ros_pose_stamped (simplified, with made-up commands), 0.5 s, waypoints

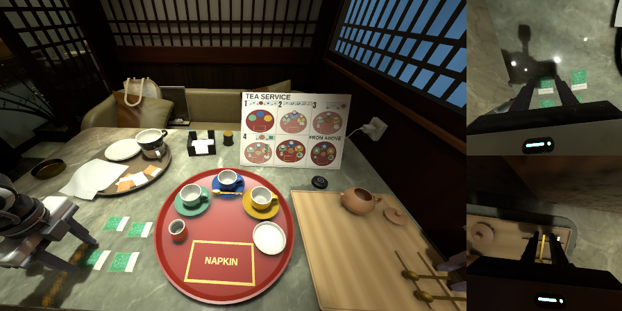R 257 -530 31, 0 0 -100, -100 8 0, 28. L 324 392 34, 1 0 -100, 100 -7 1, 55. Base. Camera 154 -2 515, 75 -1 -66, -2 -100 0
right_pose: {position: {x: 0.2572, y: -0.5304, z: 0.0308}, orientation: {x: -0.679, y: 0.734, z: -0.002, w: 0.000}}
right_gripper: {position: 0.0277}
left_pose: {position: {x: 0.3240, y: 0.3918, z: 0.0337}, orientation: {x: 0.732, y: 0.682, z: 0.001, w: 0.003}}
left_gripper: {position: 0.0548}
base: {forward: 0.0000, left: 0.0000, turn_left: 0.000}

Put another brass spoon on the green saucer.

right_pose: {position: {x: 0.2572, y: -0.5304, z: 0.0248}, orientation: {x: -0.680, y: 0.733, z: 0.000, w: -0.001}}
right_gripper: {position: 0.0000}
left_pose: {position: {x: 0.3239, y: 0.3908, z: 0.0344}, orientation: {x: 0.731, y: 0.682, z: 0.001, w: 0.002}}
base: {forward: 0.0000, left: 0.0001, turn_left: 0.000}
